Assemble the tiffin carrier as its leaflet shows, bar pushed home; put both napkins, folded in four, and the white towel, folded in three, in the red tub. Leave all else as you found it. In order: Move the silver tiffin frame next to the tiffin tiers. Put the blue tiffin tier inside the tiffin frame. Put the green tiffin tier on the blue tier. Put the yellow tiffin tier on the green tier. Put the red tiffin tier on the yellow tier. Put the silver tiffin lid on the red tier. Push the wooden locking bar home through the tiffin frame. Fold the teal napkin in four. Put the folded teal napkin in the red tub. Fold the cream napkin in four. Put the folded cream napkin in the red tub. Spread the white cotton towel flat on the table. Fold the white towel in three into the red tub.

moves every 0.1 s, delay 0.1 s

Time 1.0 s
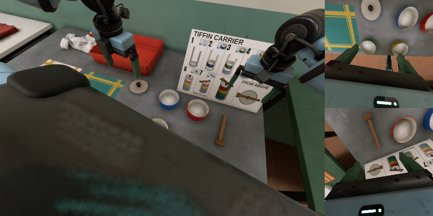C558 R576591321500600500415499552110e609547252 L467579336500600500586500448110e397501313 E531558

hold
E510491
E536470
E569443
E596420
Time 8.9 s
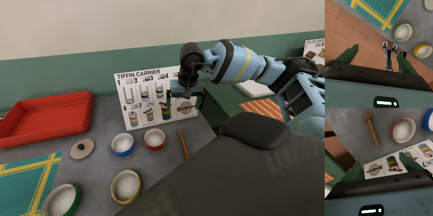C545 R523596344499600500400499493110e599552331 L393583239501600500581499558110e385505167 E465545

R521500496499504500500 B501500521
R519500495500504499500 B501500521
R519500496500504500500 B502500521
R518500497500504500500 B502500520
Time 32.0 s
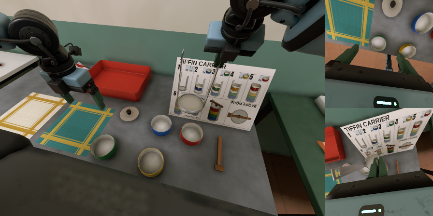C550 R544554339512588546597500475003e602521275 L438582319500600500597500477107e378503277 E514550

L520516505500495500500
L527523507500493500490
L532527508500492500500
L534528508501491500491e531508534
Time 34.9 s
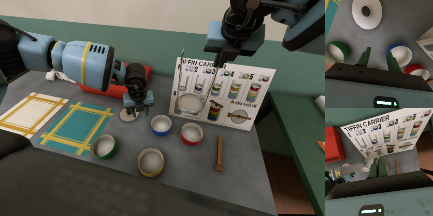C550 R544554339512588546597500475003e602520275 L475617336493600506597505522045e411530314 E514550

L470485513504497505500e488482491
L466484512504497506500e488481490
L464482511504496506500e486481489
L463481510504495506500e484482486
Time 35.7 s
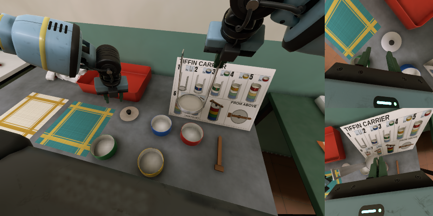C550 R544554339512588546597500475003e602520274 L443602345475595516591518537045e396512301 E514550

L457478500504493505500e480485478
L457481496502493504500e480487477
L457481494502492503500e480488475
L458483491502492503500e479491474
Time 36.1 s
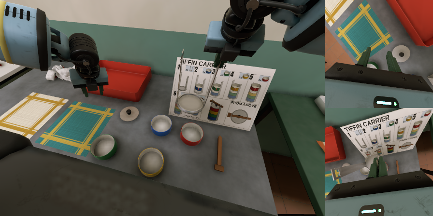C550 R544554339512588546597500475003e602520275 L426594345468593518587522545045e390508293 E514550

L460485488501492502500e479493473
L462487486501493501500e479495472
L465491483500493500500e479499472
L468493481500493500500e480502473
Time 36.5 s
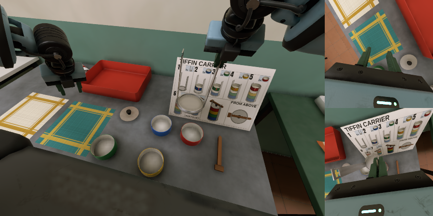C550 R544554339512588546597500475003e602520275 L409587341464592516580522555045e380505281 E514550

L472496480499493499500e480505474
L477499479499494497500e481508475
L481503479498495496500
L485506479498496496500
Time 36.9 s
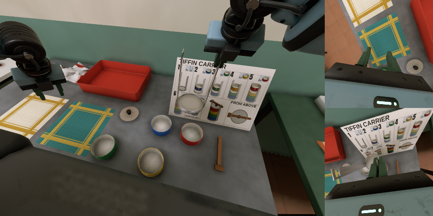C550 R544554339512588546597500475003e602520275 L396586331466593511575520563045e369509267 E514550

L490508480498497495500
L495509481497498495500e486517482
L499510482497499495500e486521485
L503512483497500494500e488522487
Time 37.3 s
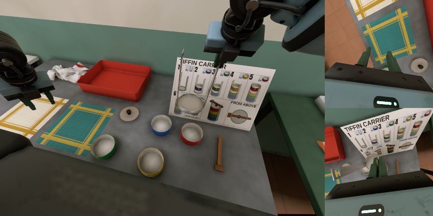C550 R544554339512588546597500475003e602520275 L392589323472596506574517565045e362516258 E514550

L506512485497501494500e489522489
L510513486497502493500e491524492
L513511488498503493500e492523493
L516512489497504494500e494524499
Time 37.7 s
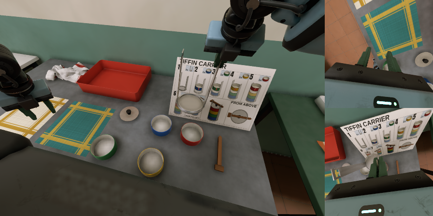C550 R544554339512588546597500475003e602520275 L394593317481598504576512564045e359523255 E514550

L518510491497505495500e496523503
L519509493498506495500e497521503
L520508493498506495500e498520504
L521507494498507495500e499519506
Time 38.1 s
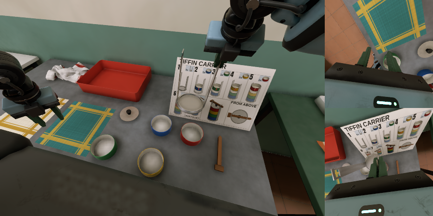C550 R544554339512588546597500475003e602520275 L403598313491600501582507557045e357535255 E514550

L521505495499508495500e500515506
L521504495499508496500e501514508
L520503496499507497500e501512509
L519502497499507497500e502511511
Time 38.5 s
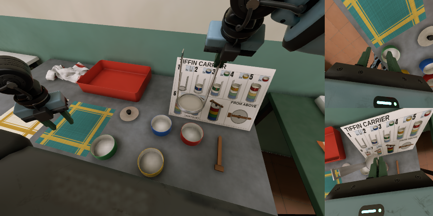C550 R544554339512588546597500475003e602520275 L412601310497600500588503547045e357541259 E514550

L518501497500508498500e503510511
L517501496500508499500
L515500497500507499500
L514499498500507499500
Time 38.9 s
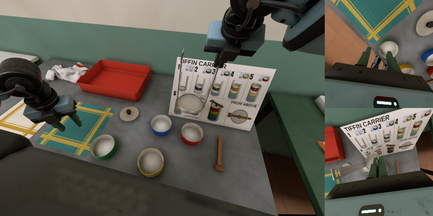C550 R544554339512588546597500475003e602520275 L419601309499600500593501538045e358544262 E514550

L513499498500507499500e503505510
L512499498500506499500e502501509
L510498498500505500500e503500509
L508499497500505500500e503501507
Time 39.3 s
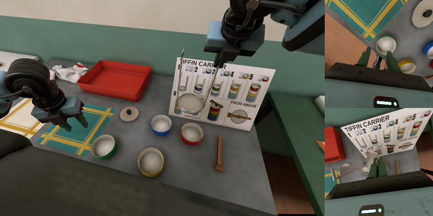C550 R544554339512588546597500475003e602520275 L425601308501600500596500527045e360547267 E514550

L507499498500504500500e502501506
L506499499500503500500
L505499499500503500500
L503499499
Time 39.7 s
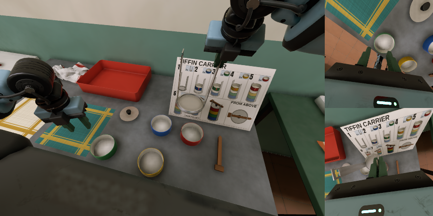C550 R544554339512588546597500475003e602520275 L428600308500600500598500522045e361547269 E514550

L502499499500502500500
hold
L501500500
hold
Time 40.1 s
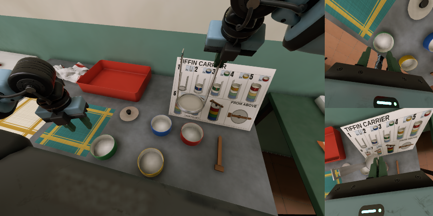C550 R544554339512588546597500475003e602520275 L429600307500600500598500519045e361547270 E514550

hold
hold
L505502502
L513505505
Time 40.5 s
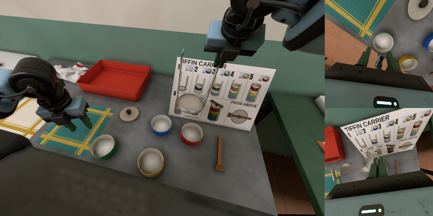C550 R544554339512588546597500475003e602520275 L429600308500600500598500519045e361548270 E514550

L524509509
L533513513
L538515515e528514539
L540515516501500500500
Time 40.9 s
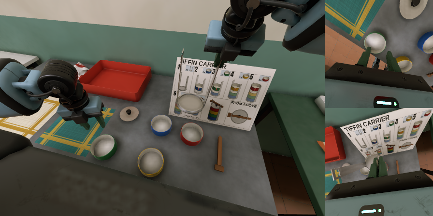C550 R544554339512588546597500475003e602520275 L440605312500600499598500519045e368552281 E514550

L541515516
L541516515
L540515516
L540515516
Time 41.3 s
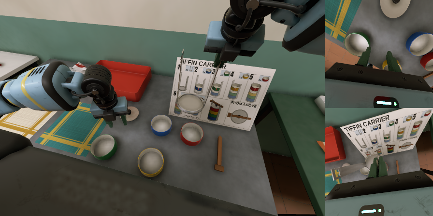C550 R544554339512588546597500475003e602520275 L458612319500600500598500520045e382559297 E514550

L540515516
L540516516
L539517515501500500500
L537519514
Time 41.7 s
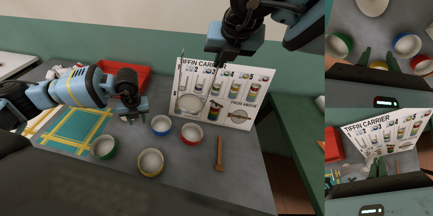C550 R544554339512588546597500475003e602520275 L475619327500600500598500520045e399565307 E514550

L528520511
L517520506
L509519503
L504519502
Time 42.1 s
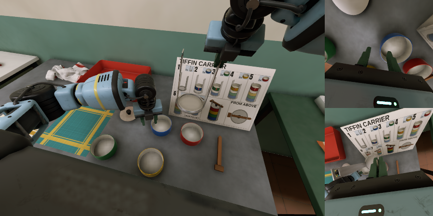C550 R544554339512588546597500475003e602520275 L486628331500600500598500520045e412571311 E514550

L502520501500500500500
L501519500
L500514500
L500509500
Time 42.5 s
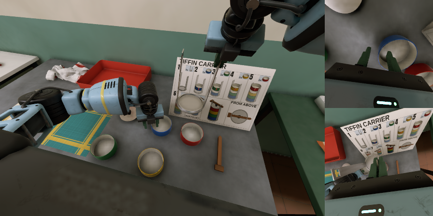C550 R544554339512588546597500475003e602520275 L487635331500600500598500520045e413574311 E514550

L500504500
hold
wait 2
L500499500500500500460
L500499500500500500460
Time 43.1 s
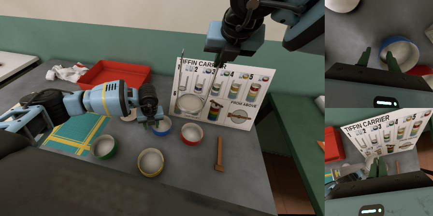C550 R544554339512588546597500475003e602520275 L487637331500600500598500520045e413575310 E514550

L500500500500500500461
hold
hold
hold
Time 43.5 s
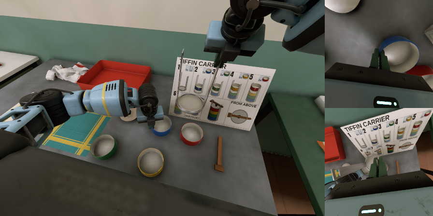C550 R544554339512588546597500475003e602520275 L487637331500600500598500520003e413575310 E514550

hold
hold
R496502497 L500496499
R492505495 L500492499
R489507494 L501485500
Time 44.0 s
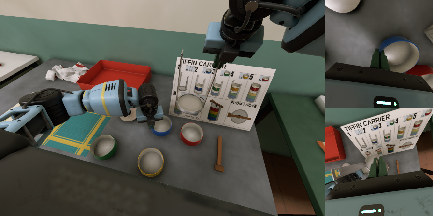C550 R543555338512588546597500475003e602520275 L487636331500600500598500520003e413575310 E514550

R488508494 L500480500e498488504
R488509493 L499476500
R488508493 L498476499
R487508493500499501500 L495478497500498500500
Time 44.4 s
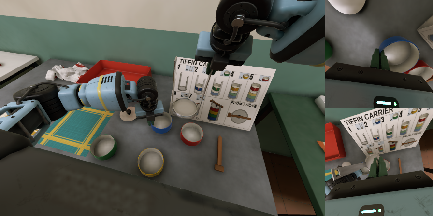C550 R537559335512588546597500475003e599522277 L487626331500600500598500520003e412569312 E514550

R487509493 L492481494500495500500
R487509493 L488487491500491500500
R488509493 L485491490500488499500
R488509493 L483495489500487499500
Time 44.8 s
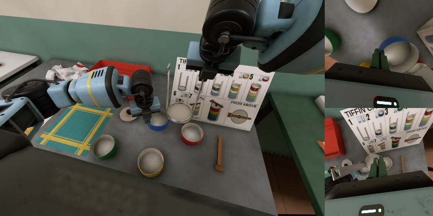C550 R532564332512588546597500476003e596523279 L482620327500600500595500532003e407567310 E514550

R487509492 L481497487500487500500
R487508492 L480498486500487500500
R488508493 L480497487500487500500
R488509494 L481497487500487500500
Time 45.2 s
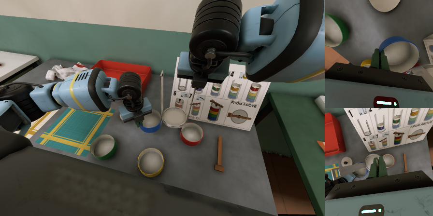C550 R527568330512588546597500476003e594525280 L474619322500600500588500547003e400567307 E514550

R488510495499499501500 L481497487500487500500
R488512496 L482498486500487500500
R488514497 L483498485500487499500
R489515498 L486498485500487499500
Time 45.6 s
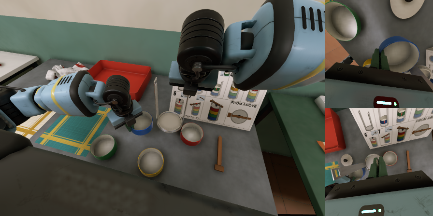C550 R522573328511589545597500476003e590527282 L467618317500600500577500564003e392566303 E514550

R489516499 L487498484500487500500
R490517500 L489499482500487500500
R490518501 L491499480500487500500
R490518502 L493499479500487500500
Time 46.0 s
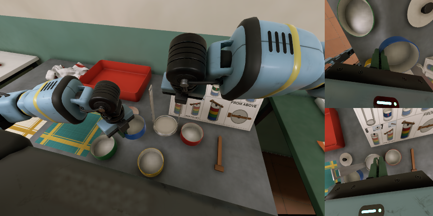C550 R518581328511588545597500476003e587531284 L461618309500600501563499578003e386566298 E514550

R491518502 L494500478500487500500
R491517502 L496500478500488499500
R491515501 L497499479500488500500
R493511501 L498499485500491500500
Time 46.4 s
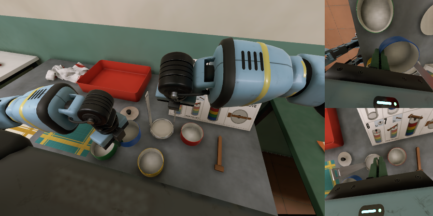C550 R514589329511588545597500476003e583535286 L459618300500600500547500588003e382566295 E514550

R496507500 L499500491500495500500
L499500495
L500500498500499500500
hold
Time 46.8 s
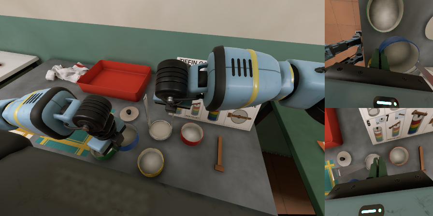C550 R512592329511589545597500476003e581538287 L458617296500600500540500591003e382567294 E514550

R499499500501500501500 L500499500
hold
hold
R500499499
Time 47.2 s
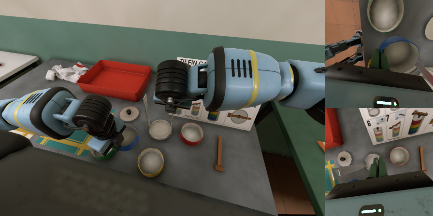C550 R512592329511588546597500476003e581538287 L458617296500600500540500592003e382567294 E514550

R500500499
R500503500
R500504500
R500505499
R500505499
